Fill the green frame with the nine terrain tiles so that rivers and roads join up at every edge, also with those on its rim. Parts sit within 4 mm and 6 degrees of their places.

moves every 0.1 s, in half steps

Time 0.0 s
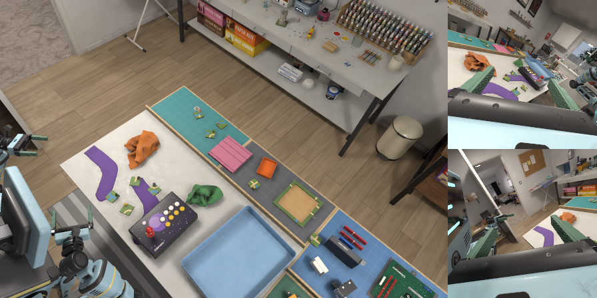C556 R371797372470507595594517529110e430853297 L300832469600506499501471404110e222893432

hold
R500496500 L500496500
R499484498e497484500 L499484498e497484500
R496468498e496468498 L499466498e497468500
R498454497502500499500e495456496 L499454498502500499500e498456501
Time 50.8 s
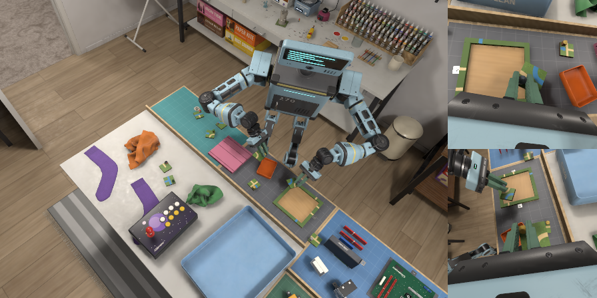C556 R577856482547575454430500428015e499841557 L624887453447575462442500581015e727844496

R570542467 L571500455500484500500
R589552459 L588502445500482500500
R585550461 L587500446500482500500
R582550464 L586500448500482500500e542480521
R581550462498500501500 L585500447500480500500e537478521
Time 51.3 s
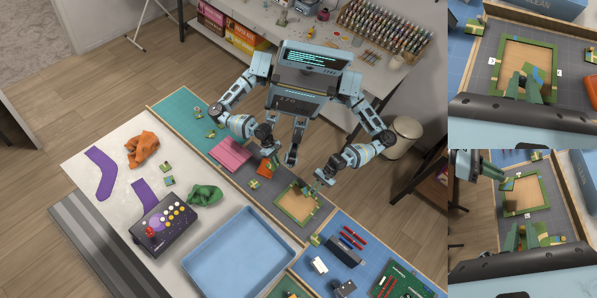C556 R597869472547575454430501428015e514850543 L645887440453575454430500571015e738841502

R583550461 L585500447500480500500
R584548462 L585500447500482500500
R582552464 L586502448500482500500
R583550461 L580498450500482500500
R583548461 L550500470
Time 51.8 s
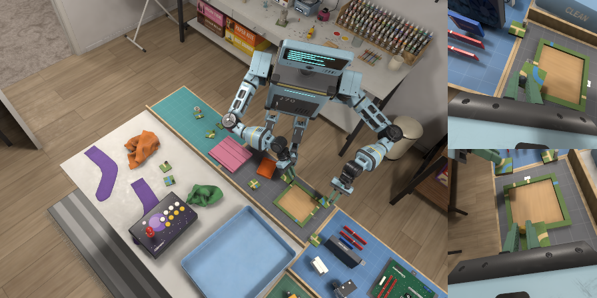C556 R617881462547575454430500428015e534856532 L666887427461575447419500559015e745837507

R579548463 L516500488499496498500
R570544467
R557536474
R533520484
R511506495
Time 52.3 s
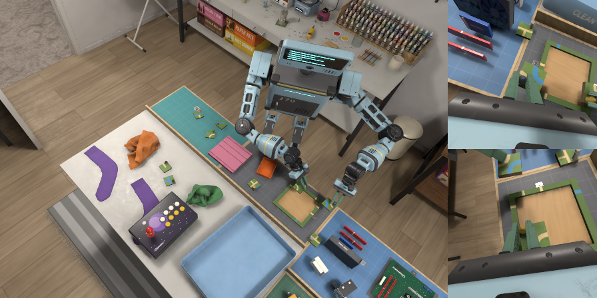C556 R636892454547575454430500428015e552859527 L670887424463576446417501556015e746837507

hold
R498498501501500502500
hold
hold
hold
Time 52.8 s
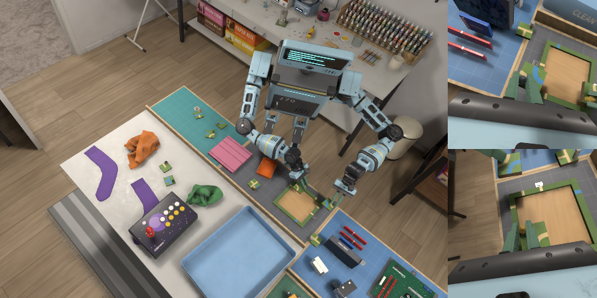C556 R636892453547576454430500429015e552858527 L670887425463576446417501556015e746837507

R500500500
R497502502
R493506507499502498500
R493522510
R495542506
R498552501
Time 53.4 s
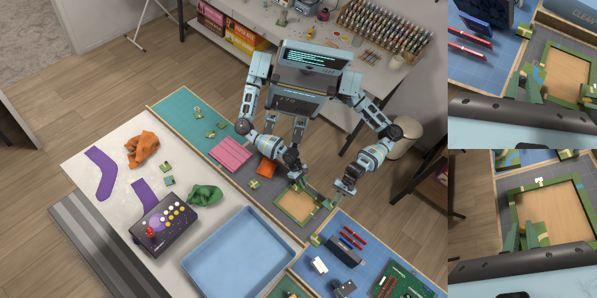C556 R635896455547575454429500429015e551861529 L670887425463576446417501556015e746837507

R499548498
R500532503
R500518510
R500506510
R499504506
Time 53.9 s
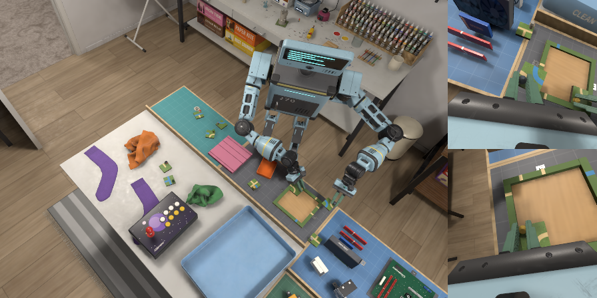C556 R635905456547575454429500429015e551865531 L670887425463576446417501556015e746837507

hold
R500504500
hold
hold
R500502500500500500512
hold
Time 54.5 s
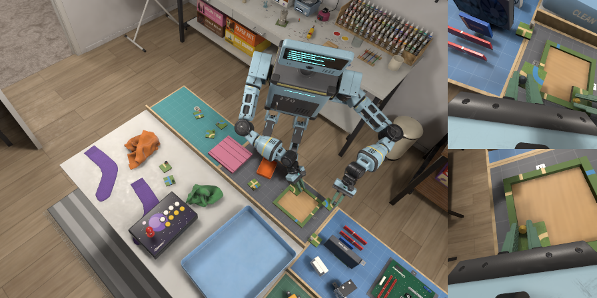C556 R635905456547575454429500429025e551865531 L670887425463576446417501556015e746837507

hold
R500500500
R498482501 L480504502501498502500
R495448506e482476486 L440512506501494502500
R470436509500504500500 L410518508500492500500e446526462
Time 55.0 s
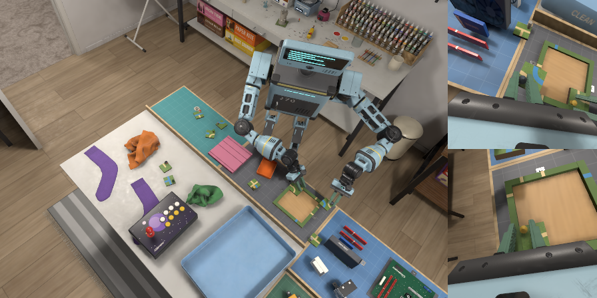C556 R635900457547575453429500429027e549863530 L665888425464576445416499555015e742839505

R428454517500512500500 L403520508500492500500e435528460
R397472521500516500503 L410518508500492500500e435528468
R391474523499518498500 L423518509500492500500e440526474
R391476523499520498500 L447512506498494501500
R391478523500520500500 L477506502
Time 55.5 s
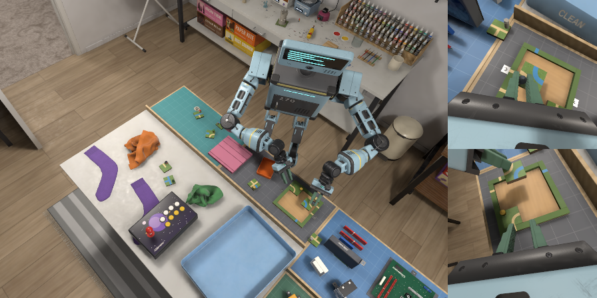C556 R610891462540575446420500440030e528861538 L643893427468576443413500549015e727846497

R393480522500520500500
R390484522499522498500
R389488523499522498500
R387490524500524500500
R387492524500526500503e440480565
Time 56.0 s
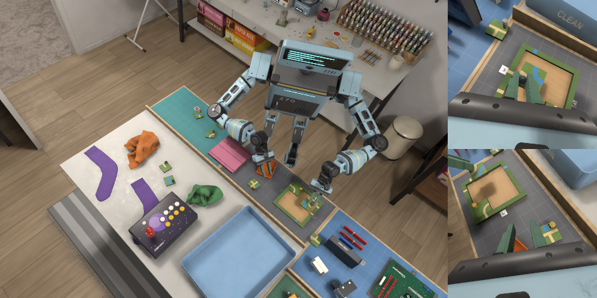C556 R580887469528574439409500458030e510859554 L642893427468575443413499549015e727846497

R387496524497528500500e444478567
R387498524497528500500
R387500524499528498500
R386498522500530500500
R385500525498530501500
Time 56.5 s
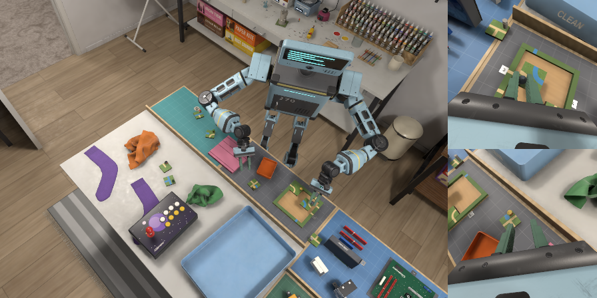C556 R553886475514573433402500480033e497853573 L642893427468575443413499549015e727846497

R385500525497530500503e465466564
R387502527497528500500e468460562
R387500527498528501500
R384498526498530501500
R385502528498530501500
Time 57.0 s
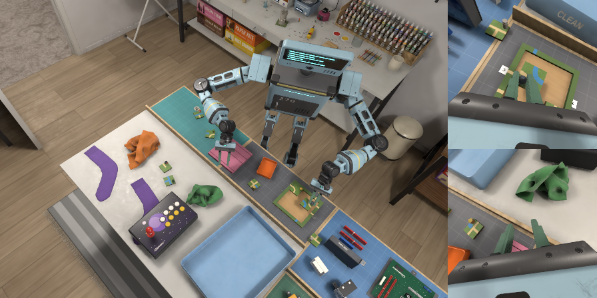C556 R519886483493571430401500510036e489843589 L642893427468575443413499549015e727846497

R385502528498528501500
R387504527498526501500
R387508527500526500500
R388512528500526500500
R389516530498524501500
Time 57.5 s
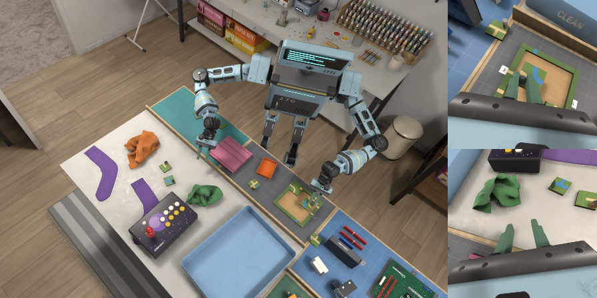C556 R492887489477571433405500532036e486835600 L643893427468575443413499549015e727846497

R390520529498522501500
R390522529498520501500e498480514
R390526529498518501500e499486508
R392526528498518501500e500496503
R399526528500518500500
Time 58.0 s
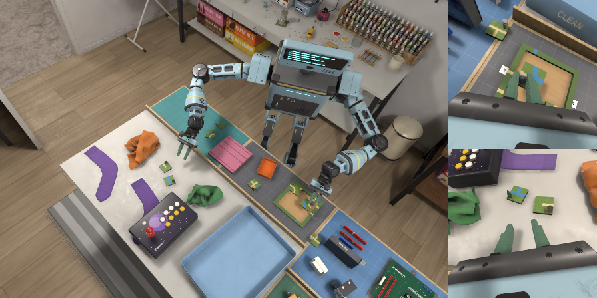C556 R459894497463570438414500551036e486831604 L643893427468575443413500549015e726846497

R410520522501516502500
R438514517501512502500
R471506508
hold
hold
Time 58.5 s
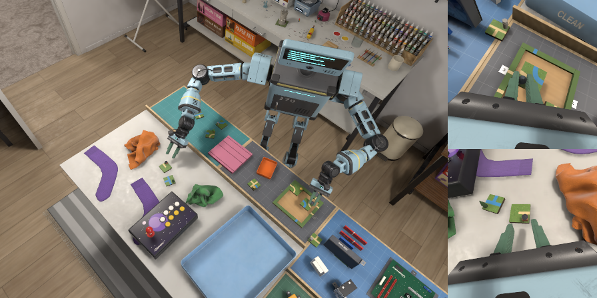C556 R445897501458570442419500558036e486832603 L642893427468575443413500549015e726846497

hold
hold
R482510481 L507502493
R463520465497500500500 L512508486
R467532467 L508528487
R480536480500500500500 L502548496
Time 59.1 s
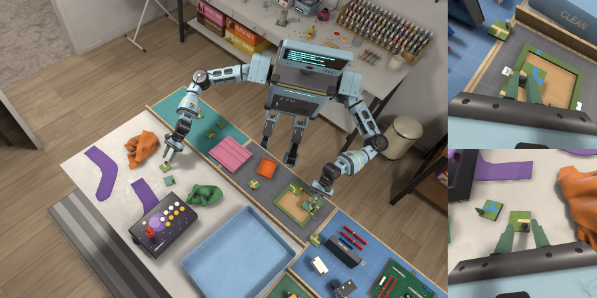C556 R440900495458569441419501558036e487838597 L644896425468575443413499549015e727847497

R492534489 L500552503
R495522493500500500464 L500540500500498500500
R498512497 L503524498
L507510495
L505504497
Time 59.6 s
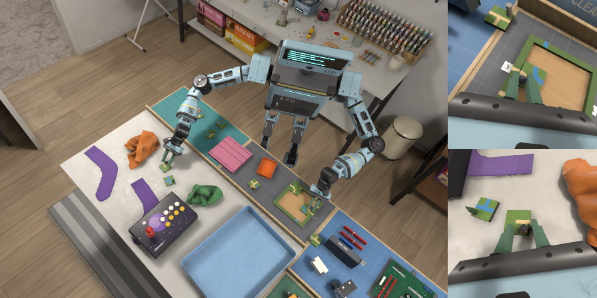C556 R439906494458569441419500558036e489843593 L645905424468575443412500548015e725851498

L502504499
hold
hold
hold
hold
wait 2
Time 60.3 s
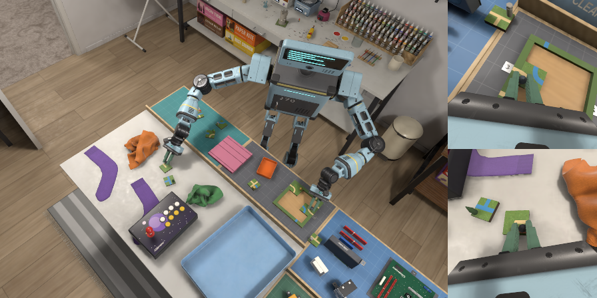C556 R439906494458569441419500558015e489842593 L645905424468575442412500548015e725851498

L500504500502500499512
hold
hold
hold
R500492500 L501480502
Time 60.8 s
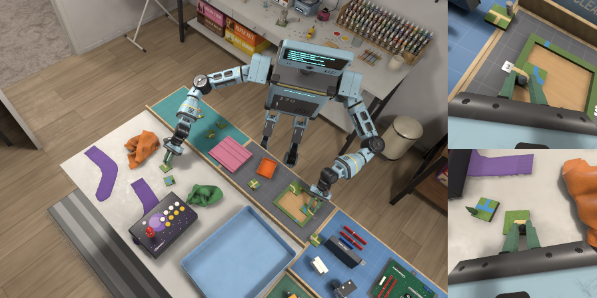C556 R439906494458569441419500558015e489842593 L645905424469576443412500548027e725851498

R500476500 L505448507e517472496
R499454498 L523434505498502501506
R500436500 L550450501495506503500
R522432489500496500500 L569468497494508502500
R561444469500488503500 L575472495492510503500
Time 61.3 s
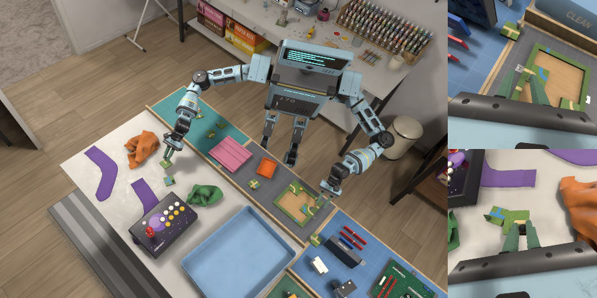C556 R442892492459569440418500557015e487837596 L656892425465573442414500552033e735844501

R590458453500482503500 L574472494493510505500
R597462450501480502500e499494488 L575472495493510505500
R597460450501478502500 L558476495495508503503
R597460450498478501500 L528488497
R600464451498480501500
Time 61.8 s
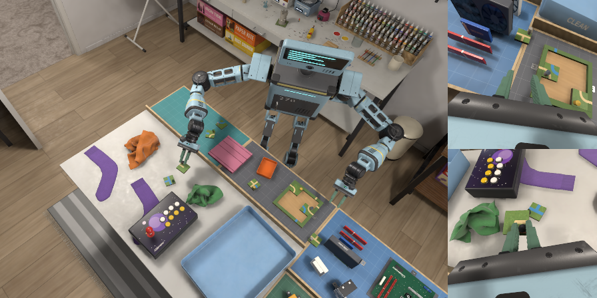C556 R468881479470568433408498540015e487836593 L670887424459570441418500557036e747838509

R600468451501478502500
R604470453500476503500 L500500500
R606476456498474501500
R609482459498472501500e509512461
R610490461500470503500e510512459
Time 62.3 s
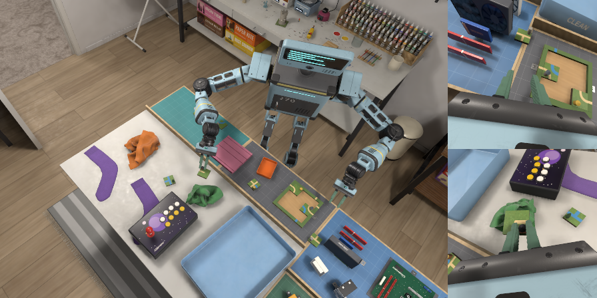C556 R493875469483568428402496520015e489840583 L670887424459570441418500557036e747838509

R613494462500468503500e513516456
R614498463500468503500e517520456
R615498465497466502500e521520453
R613500469497466502500e522518455
R614502470497468502500e524518451
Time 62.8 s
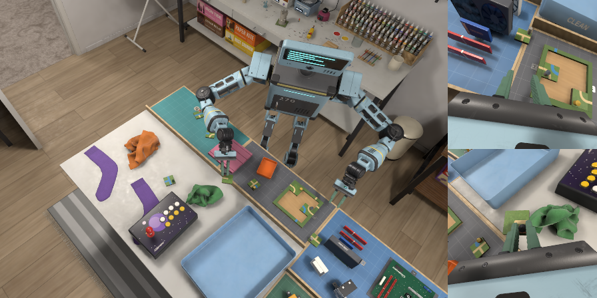C556 R527874458505566425401493487015e494845571 L670887424459570441418500557036e747838509

R614498470497468502500
R616502474500468503500
R615496475497466502500
R616500476497466502500
R615500479498468501500
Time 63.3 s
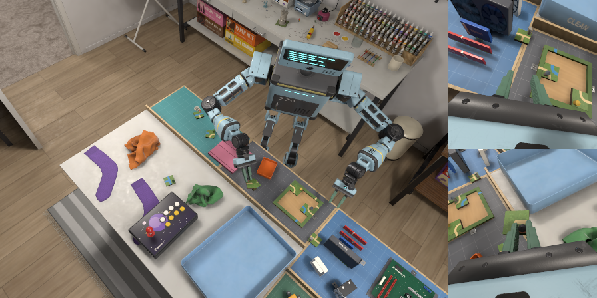C556 R558874451526565429410490458015e503850557 L670887424459570441418500557036e747838509

R617502481498468501500e542506445
R615506482496470501500e544504449
R614510485496470501500
R615516489498472501500
R613522490497474500500
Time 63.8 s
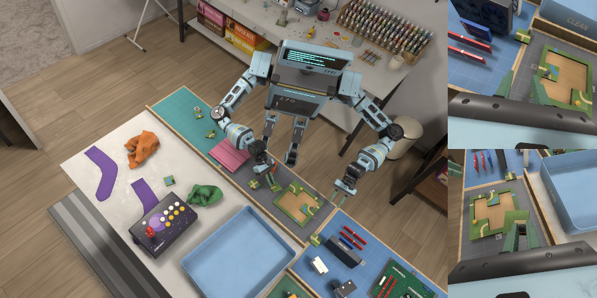C556 R589877447544564437425488435015e516852542 L670887424459570441418500557036e747838509

R610528493497476500500
R610532495497478500500
R608534497498480501500
R609538498498480501500
R608538499497480500500
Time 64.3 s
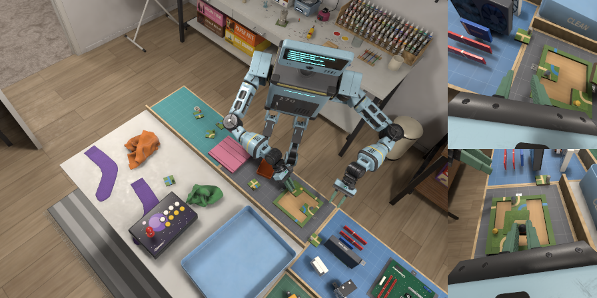C556 R619887446556563446440487421015e534857532 L670887424459570441418500557036e747838509

R599536498497482500500
R588532499497484500500
R562520500497490500500e544498483
R528510502500496500500e520494490
Re505496497
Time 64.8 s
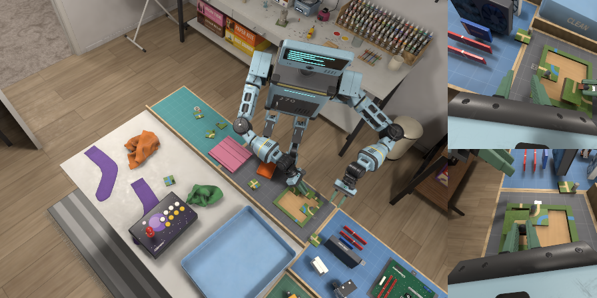C556 R635892446562562451448486416015e548858527 L670887424459570441418500557036e747838509

hold
hold
R492500506
R485504510
R487526506
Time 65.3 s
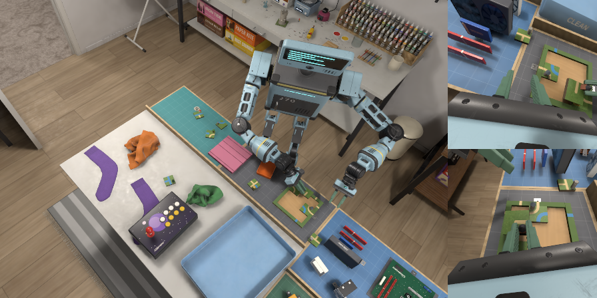C556 R633893447561562451447486416015e546858528 L670887424459570441418500557036e747838509

R497548500
R500552497
R502540499
R501522504
R499506508
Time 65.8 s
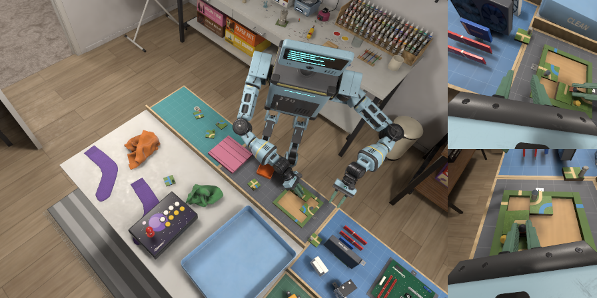C556 R633903447562562451447486416015e548862530 L670887424459570441418500557036e747838509

R497502507503500500500
R500504503507500500500
R500508500517500500500
R499512498523500501500
R500512497520500500500
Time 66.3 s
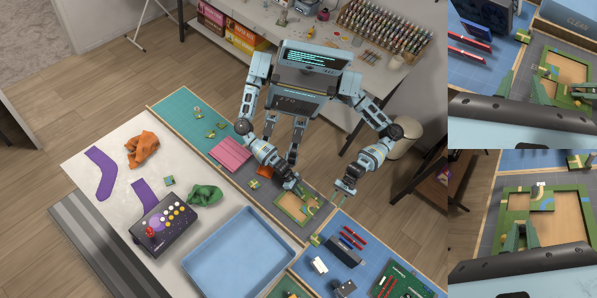C556 R633905447562567459447497415015e550861529 L670887424459570441418500557036e747838509

R500512500514500502500
R500510500
hold
hold
R500508500501498502512
hold
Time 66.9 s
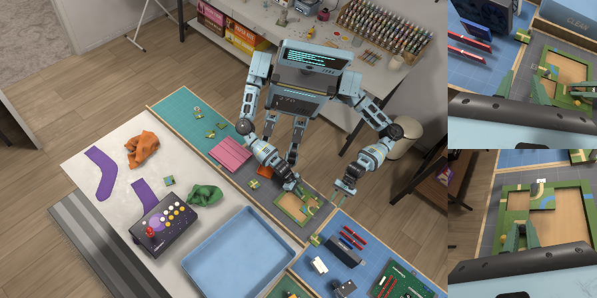C556 R633905447562569462447500415015e552859527 L670887424459570441418500557036e747838509

hold
R500504500500500500500
R498498501
R494470502
R486438505 L494500502
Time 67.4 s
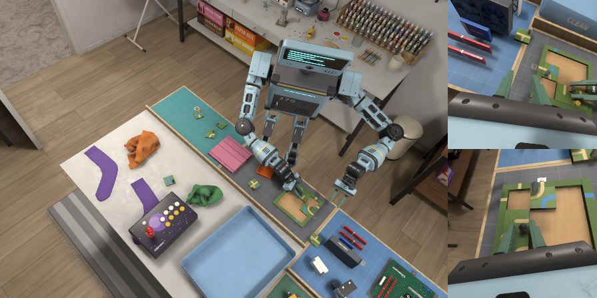C556 R633903447562569463448501415027e551859527 L670887424459570441418500557036e747838509

R456434517500506500500 L454498515500506500500
R424452532501510502503 L412498531500510500500e469510473
R407460539501512502500 L390496539500514500500
R407462539501512502500 L390494539500514500500
R407470539503512500500 L393496539500516500500
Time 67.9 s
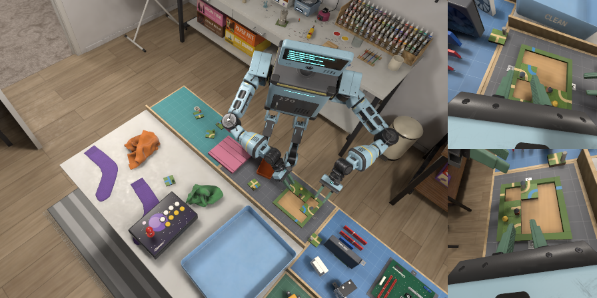C556 R614890455557570458440500420030e530855534 L649886431454570445423500564036e739841502

R406478540503514500503 L393498539500518500500
R403484540503516500500 L391500541500518500500e438514468
R401490541501516502500 L390500539500520500500e434510466
R401498541502516503500 L390500539500520500500e429512469
R401502541504518502500 L393502542500520500500e427514473
